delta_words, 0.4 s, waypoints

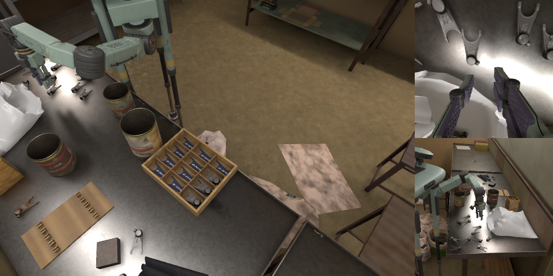R -744 748 827, -3 99 -14, 96 -1 -27, 33. Base. Camera 840, -1 82 57, 100 1 0

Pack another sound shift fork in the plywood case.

R left 22 down 18 away 24 cw 2 B500500500
